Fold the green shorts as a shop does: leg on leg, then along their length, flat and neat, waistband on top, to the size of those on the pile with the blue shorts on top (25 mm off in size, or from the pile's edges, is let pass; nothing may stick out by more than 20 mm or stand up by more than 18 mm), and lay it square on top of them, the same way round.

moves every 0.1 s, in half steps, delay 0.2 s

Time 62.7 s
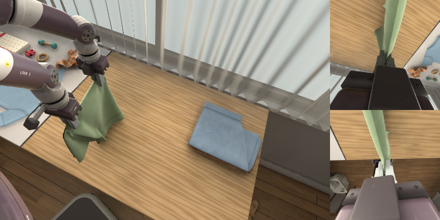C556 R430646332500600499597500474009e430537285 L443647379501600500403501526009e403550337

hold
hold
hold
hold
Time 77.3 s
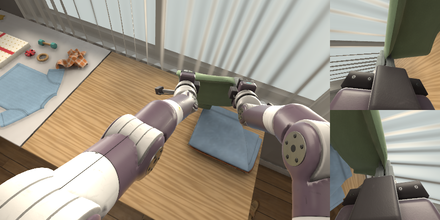C556 R576635380513538592506407537008e562564278 L528635387513538591494592462008e490576283

hold
hold
hold
hold
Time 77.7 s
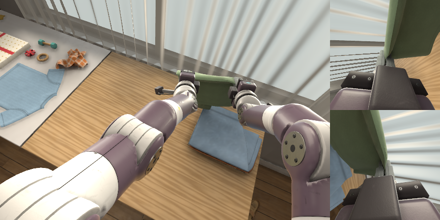C556 R576635380513538592506407537008e562564278 L527635387513538591494592462008e490576283

hold
hold
hold
L501496497502500499500
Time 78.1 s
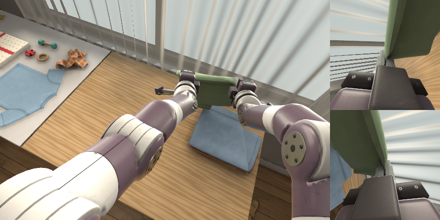C556 R576635380513538592506407537008e562564278 L527635387513538591494592462008e490576283

R503496496502502499500 L504496498
R505496497e503504501 L506496499502502499500e506496508
R508496498 L509496500
R512496496502502499500 L511494499502502499500
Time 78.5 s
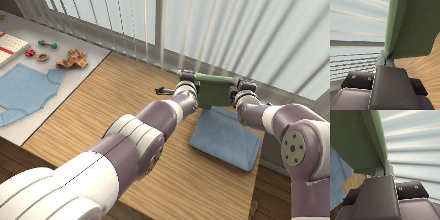C556 R577635380514537592506407537008e562564278 L528635387514538592494593463008e490576283

R513494495502504499500 L513494500502502499500
R518492495502504499500 L517494503502504499500
R521492496502504499500 L520494504502504499500
R523494497502504499500 L522492504502504499500
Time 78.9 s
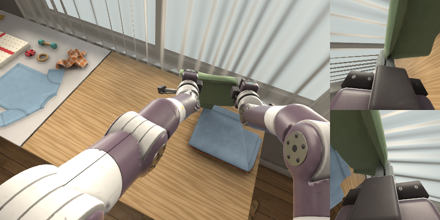C556 R579635380516537592506407536008e563564278 L531635388515537592494593463008e491575285

R523494497502504499500 L524492503502504499500
R525492496502506499500 L527492504502506499500
R527492495502506499500 L530492505504506498500
R530494496502506499500 L530492505504506498500
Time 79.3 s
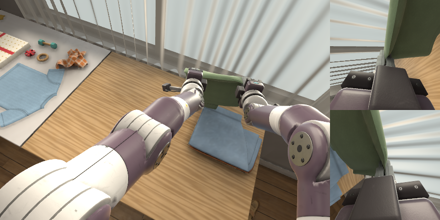C556 R584634380519536591507407535008e564564278 L536634390518537591493593464008e493576286

R531494495502506499500 L532492506503506501500
R531494495502506499500 L534494505503506501500
R532494497502508499500 L534496505502506499500
R532496497504508498500 L534496505504508498500
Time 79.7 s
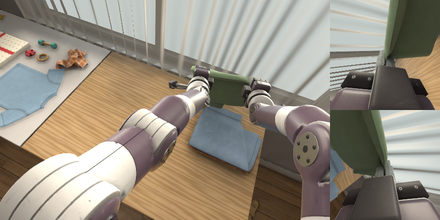C556 R591633379523535591508406534008e567565278 L543633392522535591491593466008e496578288

R533496495504508498500 L535494507504508498500
R533498495502506499500 L535496507502508499500
R534498496502506499500 L535498507502506499500
R532500497502508499500 L535500507504506498500
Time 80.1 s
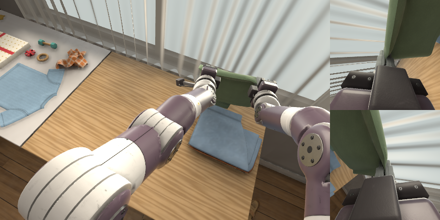C556 R598633379528534590510406533008e569566278 L551633393527534590490594467008e499581290

R531500495502508499500 L535500507504508498500
R530500496504506498500 L534500505504508498500
R530502496504506498500 L531500504502506499500
R529504495502506499500 L530500505502506499500
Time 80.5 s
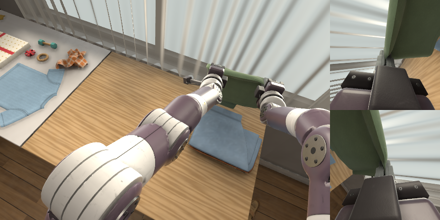C556 R605633379532533589511406531008e572567278 L559634396532533589489594469008e502585293

R527502495502506499500 L530502505502506499500
R525502496502506499500 L527504504504506498500
R522504495502506499500 L524504503
R519504497502504499500 L522502504502504499500
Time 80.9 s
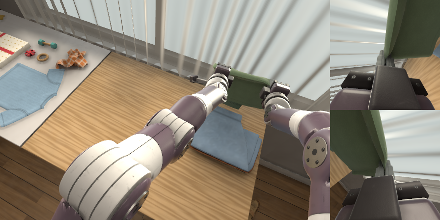C556 R611635378536532588512405530008e574570278 L566635397536533587487595470008e506588295

R519502497502504499500 L520502504502504499500e512512514
R516502496502504499500 L517502503502504499500e511510512
R513502495502504499500 L513502500502504499500e511510512
R510500497 L511502499e506512508
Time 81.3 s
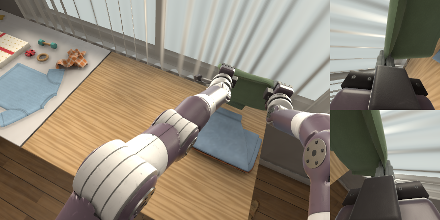C556 R616636378539531587513405529008e576573278 L571636399539532587487595471008e508591297

R507498496502502499500 L509498500502502499500
R504498496 L504498500
L502496499
R499498498
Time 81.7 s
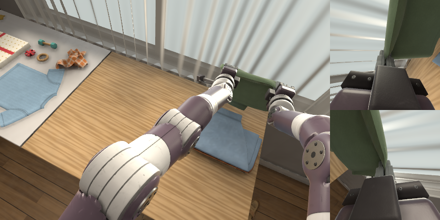C556 R618637378541531586513405528008e577574278 L574637399540531586487595472008e510593298

hold
hold
hold
hold
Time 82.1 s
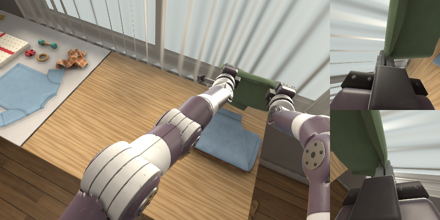C556 R618637378541531586513405528008e577575278 L574637399540531586487595472008e510593299

hold
L495496498
R497494499
L496496497
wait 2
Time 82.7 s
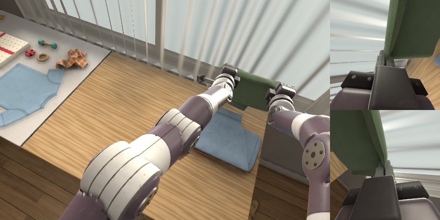C556 R618637378541531586513405528008e577575278 L574637400540531586487595472008e510593299

hold
hold
R500506496 L498504496502502499500
R500516496 L498512496
R500520496 L497518495
